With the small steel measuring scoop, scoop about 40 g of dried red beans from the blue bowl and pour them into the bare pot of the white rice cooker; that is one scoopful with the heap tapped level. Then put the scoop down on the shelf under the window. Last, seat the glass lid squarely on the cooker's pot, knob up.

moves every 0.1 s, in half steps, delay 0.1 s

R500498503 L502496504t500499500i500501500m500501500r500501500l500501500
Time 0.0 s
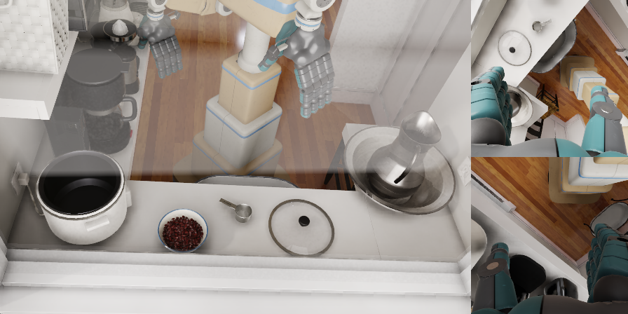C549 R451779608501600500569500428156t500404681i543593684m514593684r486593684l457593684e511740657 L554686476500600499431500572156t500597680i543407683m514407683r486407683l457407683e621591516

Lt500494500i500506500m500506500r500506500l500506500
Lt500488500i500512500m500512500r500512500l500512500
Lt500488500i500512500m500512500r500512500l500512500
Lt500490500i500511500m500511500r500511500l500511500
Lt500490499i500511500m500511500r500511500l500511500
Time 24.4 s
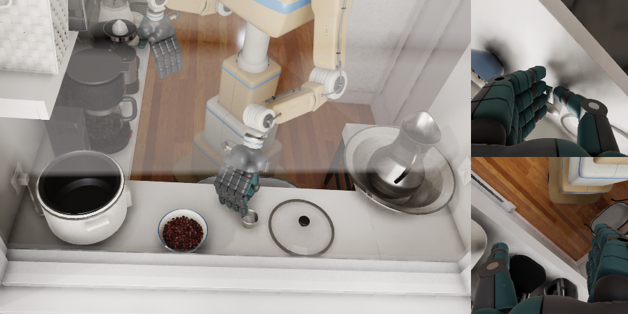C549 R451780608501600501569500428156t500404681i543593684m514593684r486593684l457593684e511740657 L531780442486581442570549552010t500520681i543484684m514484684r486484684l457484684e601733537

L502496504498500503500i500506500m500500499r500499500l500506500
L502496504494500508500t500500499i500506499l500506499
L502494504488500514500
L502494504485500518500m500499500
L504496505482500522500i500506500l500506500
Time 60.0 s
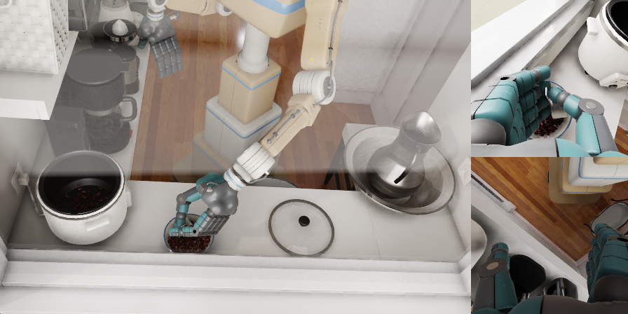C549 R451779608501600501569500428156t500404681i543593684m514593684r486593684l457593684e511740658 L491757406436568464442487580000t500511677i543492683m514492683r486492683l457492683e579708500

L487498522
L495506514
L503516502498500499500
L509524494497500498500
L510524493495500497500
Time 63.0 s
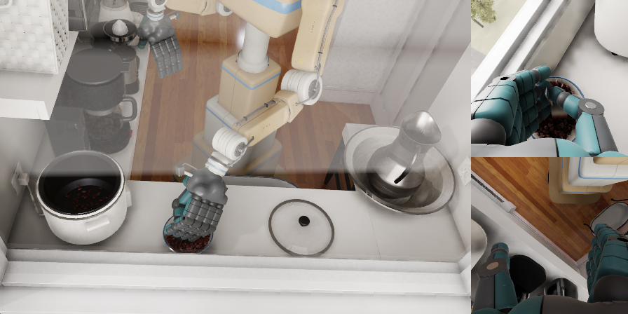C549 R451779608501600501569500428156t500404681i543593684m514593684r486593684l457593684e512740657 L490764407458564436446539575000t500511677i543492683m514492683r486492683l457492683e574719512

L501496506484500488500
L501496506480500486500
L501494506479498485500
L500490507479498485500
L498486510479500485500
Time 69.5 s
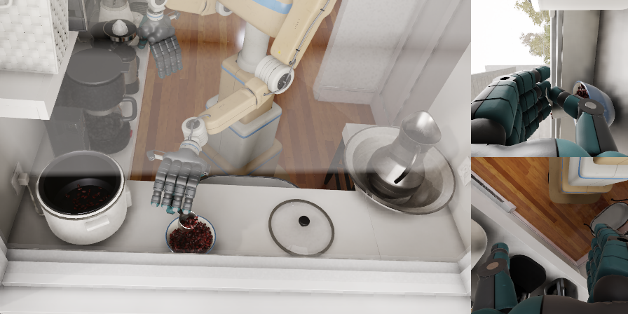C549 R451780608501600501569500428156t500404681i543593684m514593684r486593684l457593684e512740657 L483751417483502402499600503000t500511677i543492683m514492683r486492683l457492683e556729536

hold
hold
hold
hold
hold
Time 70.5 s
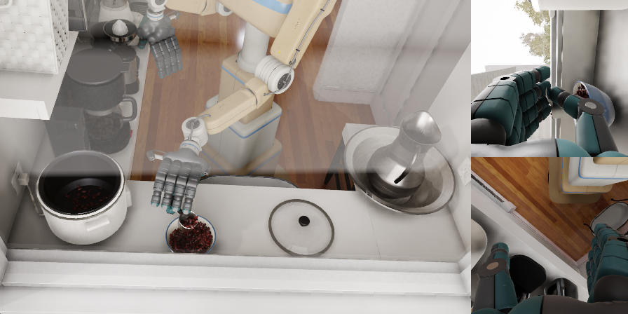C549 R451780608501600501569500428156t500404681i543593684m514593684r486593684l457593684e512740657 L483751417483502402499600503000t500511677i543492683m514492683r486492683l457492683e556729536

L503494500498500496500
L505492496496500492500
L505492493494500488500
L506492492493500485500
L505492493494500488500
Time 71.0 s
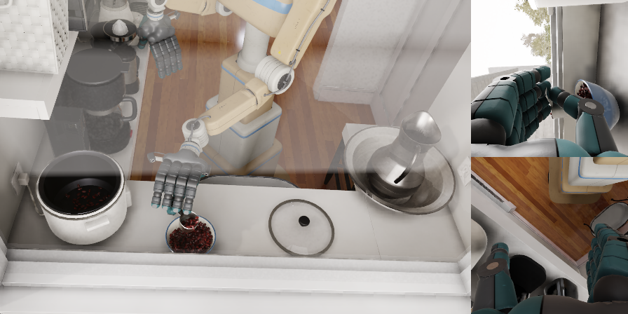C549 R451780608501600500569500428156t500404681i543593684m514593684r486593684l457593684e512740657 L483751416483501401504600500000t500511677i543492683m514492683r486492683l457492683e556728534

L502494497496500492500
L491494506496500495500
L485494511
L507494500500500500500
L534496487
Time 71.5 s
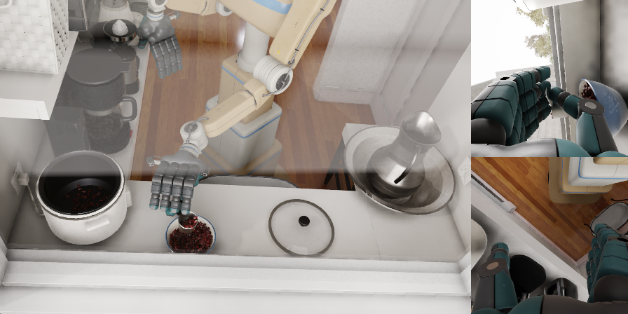C549 R451780608501600501569500428156t500404681i543593684m514593684r486593684l457593684e512740657 L482750415483498402511599496000t500511677i543492683m514492683r486492683l457492683e555727533

L513496499
L476494517
L481494513
L507496500
L516494494
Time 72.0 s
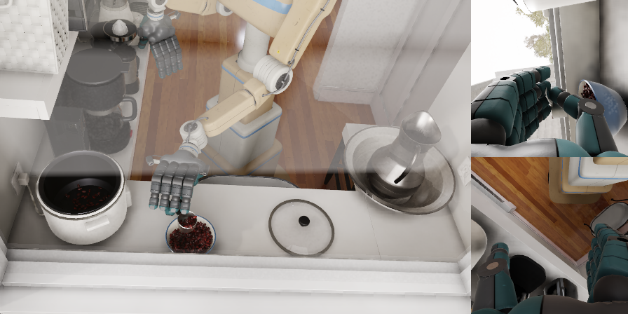C549 R451780608501600501569500428156t500404681i543593684m514593684r486593684l457593684e512740657 L482750415483498401511599496000t500511677i543492683m514492683r486492683l457492683e554727533

L510494500
hold
hold
hold
hold
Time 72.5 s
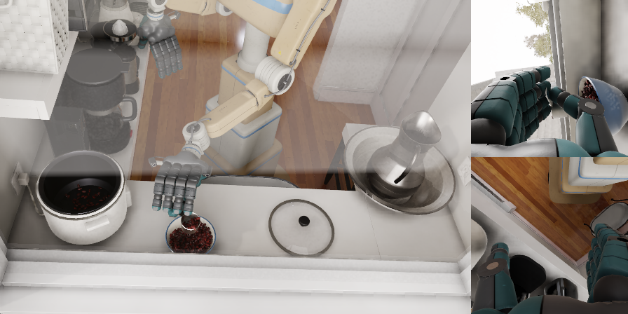C549 R451779608501600501569500428156t500404681i543593684m514593684r486593684l457593684e512740657 L484750414483498402511599496000t500511677i543492683m514492683r486492683l457492683e556728533

hold
hold
hold
hold
hold
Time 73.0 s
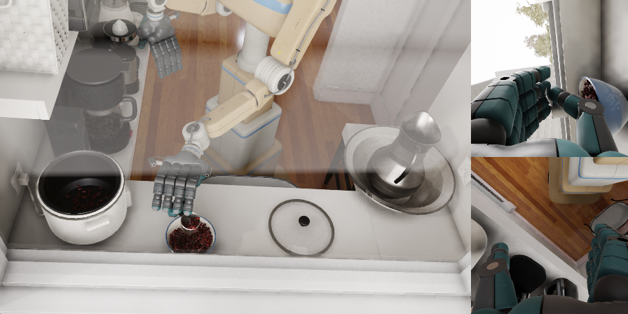C549 R451780608501600501569500428156t500404681i543593684m514593684r486593684l457593684e512740657 L484750414483498401511599496000t500511677i543492683m514492683r486492683l457492683e556728533

hold
hold
hold
hold
hold
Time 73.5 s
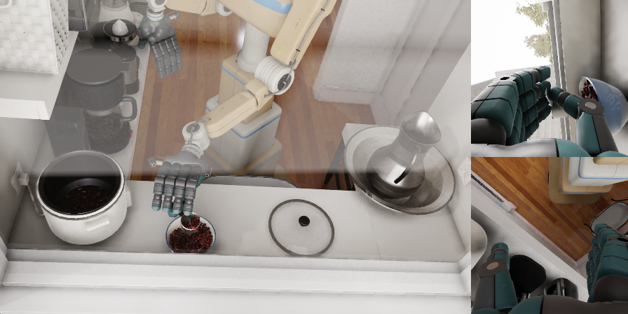C549 R451780608501600501569500428156t500404681i543593684m514593684r486593684l457593684e512740657 L484750414483498401511599496000t500511677i543492683m514492683r486492683l457492683e556728533

hold
hold
hold
hold
hold
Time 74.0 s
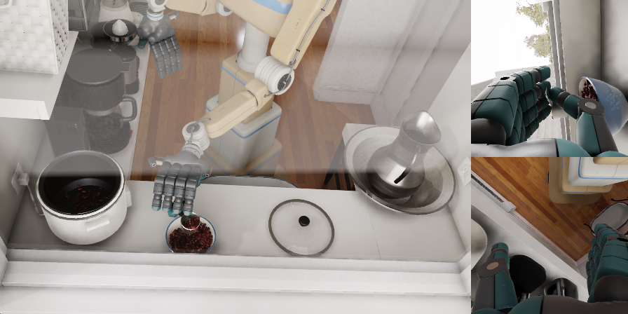C549 R451780608501600501569500428156t500404681i543593684m514593684r486593684l457593684e512740657 L484750414483498401511599496000t500511677i543492683m514492683r486492683l457492683e556728533

hold
hold
hold
hold
hold
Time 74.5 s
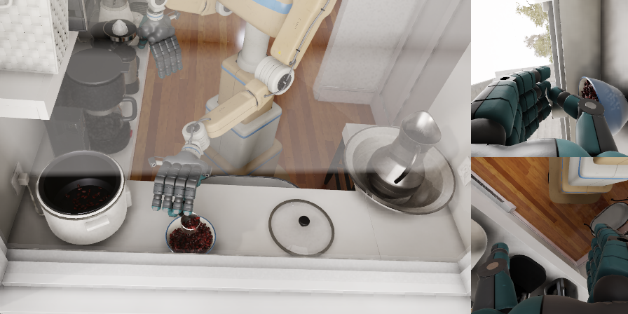C549 R451780608501600501569500428156t500404681i543593684m514593684r486593684l457593684e512740657 L484750414483498401511599496000t500511677i543492683m514492683r486492683l457492683e556728533

hold
hold
hold
hold
hold
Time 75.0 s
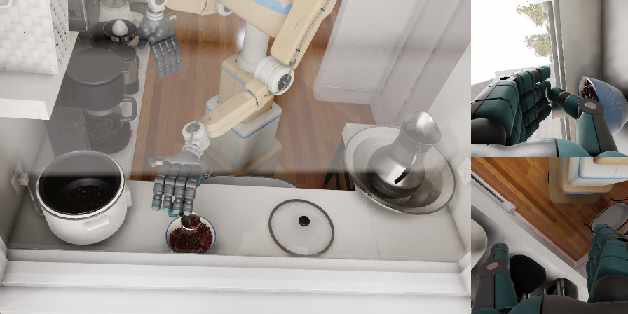C549 R451780608501600501569500428156t500404681i543593684m514593684r486593684l457593684e512740657 L484750414483498401511599496000t500511677i543492683m514492683r486492683l457492683e556728533

hold
hold
hold
hold
hold
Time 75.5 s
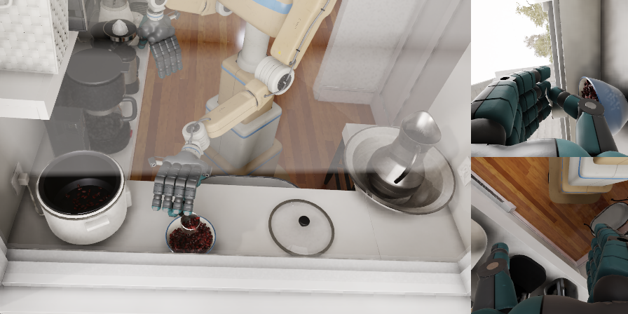C549 R451780608501600501569500428156t500404681i543593684m514593684r486593684l457593684e512740657 L484750414483498401511599496000t500511677i543492683m514492683r486492683l457492683e556728533

hold
hold
hold
hold
hold
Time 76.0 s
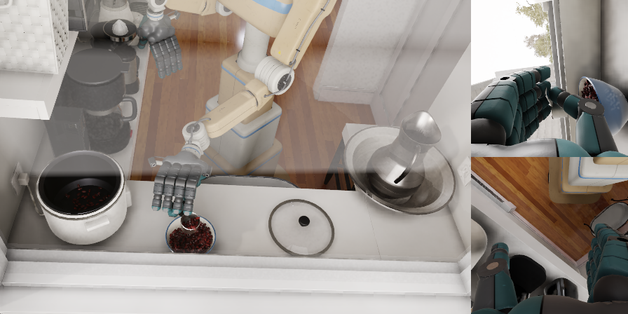C549 R451780608501600501569500428156t500404681i543593684m514593684r486593684l457593684e512740657 L484750414483498401511599496000t500511677i543492683m514492683r486492683l457492683e556728533

hold
hold
hold
hold
hold
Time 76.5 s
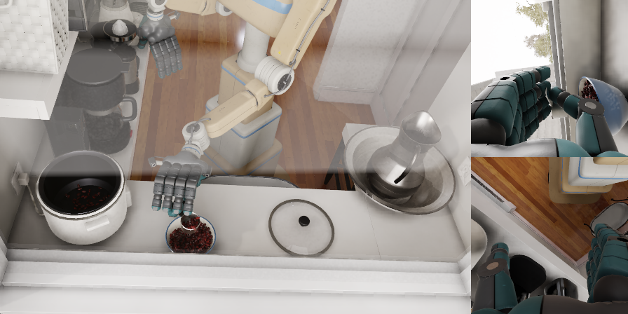C549 R451780608501600501569500428156t500404681i543593684m514593684r486593684l457593684e512740657 L484750414483498401511599496000t500511677i543492683m514492683r486492683l457492683e556728533

hold
hold
hold
hold
hold
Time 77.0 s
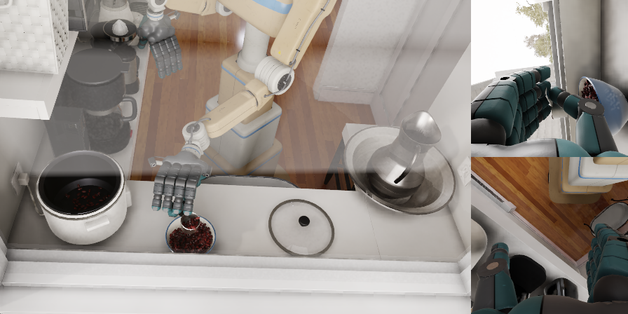C549 R451780608501600501569500428156t500404681i543593684m514593684r486593684l457593684e512740657 L484750414483498401511599496000t500511677i543492683m514492683r486492683l457492683e556728533

L488484506501504498500
L475472512501508498500
L458456517502514497500
L442442523505520496500
L431428525505524496500
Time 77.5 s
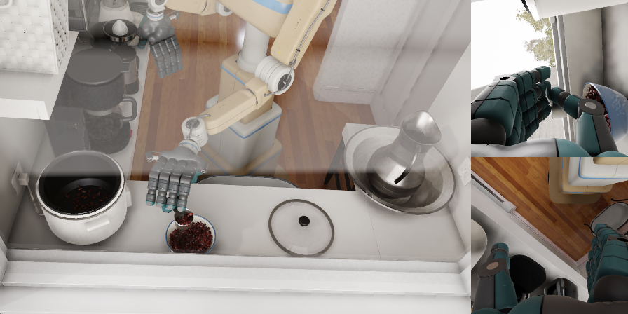C549 R451780608501600501569500428156t500404681i543593684m514593684r486593684l457593684e512740657 L477744417475501403513599497000t500511677i543492683m514492683r486492683l457492683e556728535

L428426525505524496500
L428426525505524496500
L426426526505526496500
L424432525503528495500
L423438526505528493500
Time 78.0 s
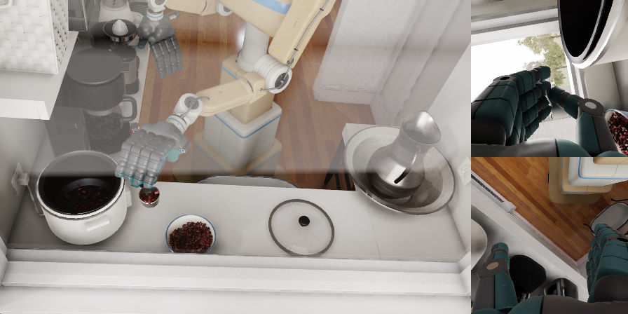C549 R451780608501600501569500428156t500404681i543593684m514593684r486593684l457593684e512740657 L458728423456507410516599500000t500511677i543492683m514492683r486492683l457492683e553727534

L419450528506528495500
L412462531506530495500
L413488529506530495500
L420508527506528495500
L445518520505522496500
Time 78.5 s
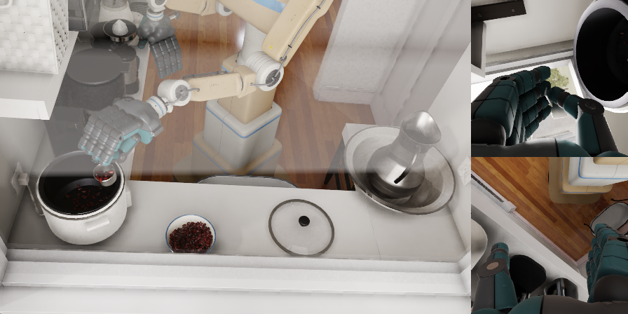C549 R451780608501600501569500428156t500404681i543593684m514593684r486593684l457593684e512740657 L434717430435514426521598500000t500511677i543492683m514492683r486492683l457492683e545720529

L466514513507514500500
L488510506523502516500
L500502503539494535500
L506500502557488550500
L503498502569484561500
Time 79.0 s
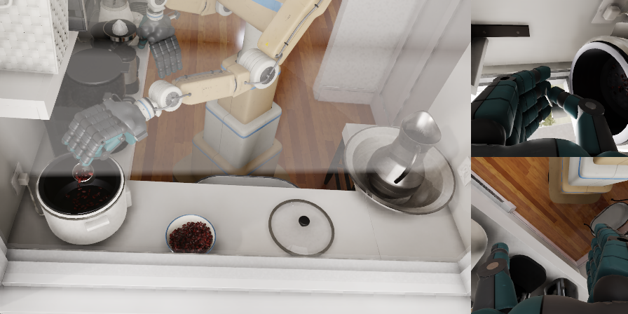C549 R451780608501600500569500428156t500404681i543593684m514593684r486593684l457593684e512740657 L425720433427517434509598515000t500511677i543492683m514492683r486492683l457492683e541716526

L502496501573482564500
L502498501572482565500
L503496502570482564500
L502496504568484560500
L502494504563484557500
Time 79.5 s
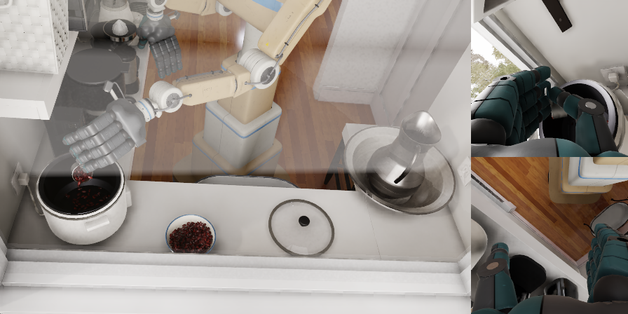C549 R451780608501600500569500428156t500404681i543593684m514593684r486593684l457593684e512740657 L425721433427518434448548571000t500511677i543492683m514492683r486492683l457492683e541716526

L503496502560484554500
L503498502556486552500
L503496502554486548500
L503496502548488543500
L502494501540490538500
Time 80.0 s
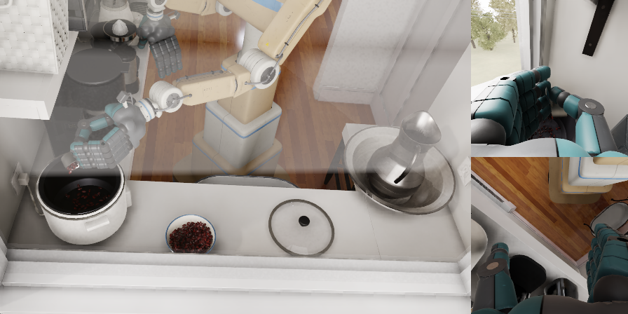C549 R451780608501600500569500428156t500404681i543593684m514593684r486593684l457593684e512740657 L425721433427518434432483571000t500511677i543492683m514492683r486492683l457492683e541716526

L503496502531492529500
L503494502522494521500
L503496502507498505500
L503496502490502490500
L500494503466508469500
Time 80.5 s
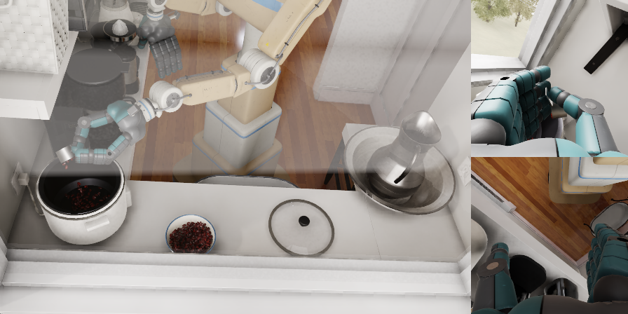C549 R451780608501600500569500428156t500404681i543593684m514593684r486593684l457593684e512740657 L425721433427517434435451559000t500511677i543492683m514492683r486492683l457492683e541716526

L502496504446514452500
L503496502439516445500
L504496501437516443500
L502494501437516443500
L503496502437516443500
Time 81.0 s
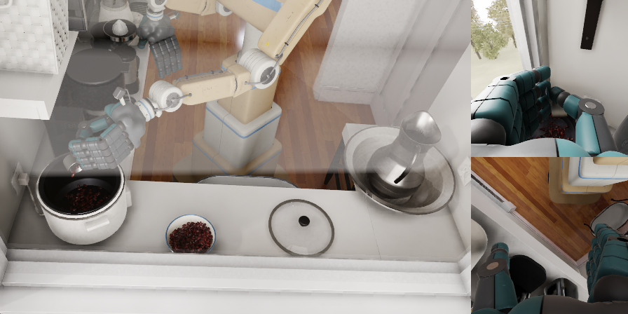C549 R451780608501600500569500428156t500404681i543593684m514593684r486593684l457593684e512740657 L425721433427518434437521575000t500511677i543492683m514492683r486492683l457492683e541716526

L502496504437516443500
L503496502441516448500
L503496502464510467500
L503496502
L500494503498500499500
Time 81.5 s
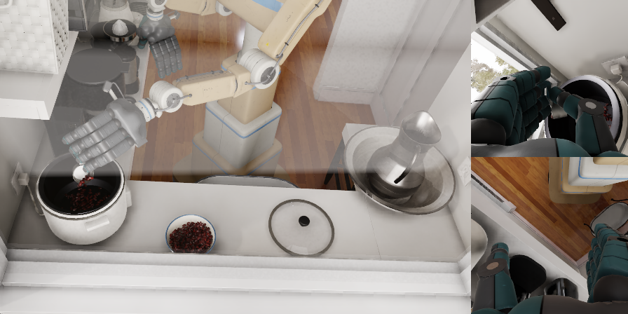C549 R451780608501600500569500428156t500404681i543593684m514593684r486593684l457593684e512740657 L425721433427518434465574558000t500511677i543492683m514492683r486492683l457492683e541716526

hold
L503496502
hold
hold
hold
L506496502
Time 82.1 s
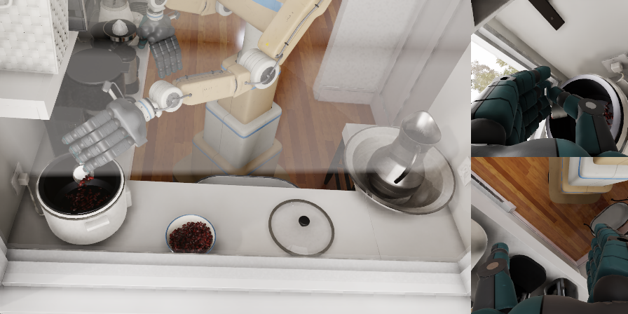C549 R451780608501600500569500428156t500404681i543593684m514593684r486593684l457593684e512740657 L425721433427518434465573558000t500511677i543492683m514492683r486492683l457492683e541716526

hold
hold
hold
L517494500498502499500
L536490498
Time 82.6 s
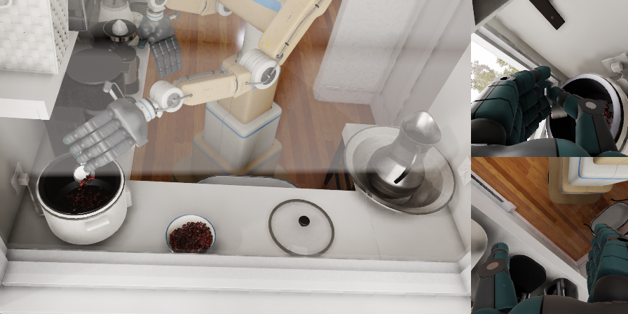C549 R451780608501600500569500428156t500404681i543593684m514593684r486593684l457593684e512740657 L426721433427518434466574558000t500511677i543492683m514492683r486492683l457492683e542717526

L562488495498504496500
L583486493496506492500
L600490490493506490500
L605494491491508489500
L603502492490508486500
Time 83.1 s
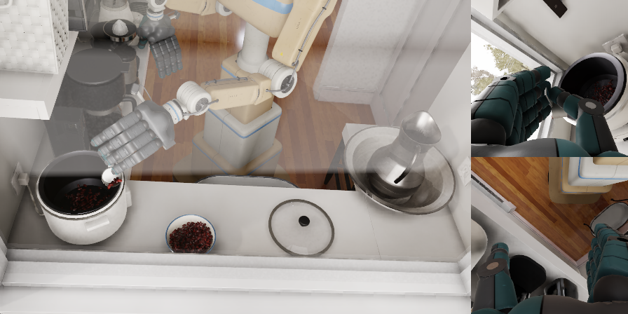C549 R451780608501600500569500428156t500404681i543593684m514593684r486593684l457593684e512740657 L446719431425520437473578557000t500511677i543492683m514492683r486492683l457492683e557723525

L602508494489508485500
L596514496489508485500
L587516498490508486500
L564512499493506490500
L542508500493504493500
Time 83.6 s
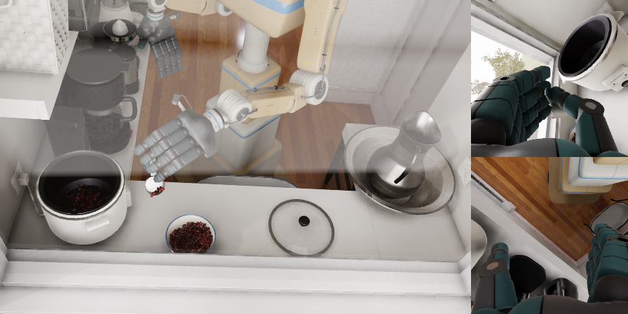C549 R451779608501600500569500428156t500404681i543593684m514593684r486593684l457593684e512740657 L471723430424525440488585551000t500511677i543492683m514492683r486492683l457492683e582727522

L519502501
hold
hold
hold
hold
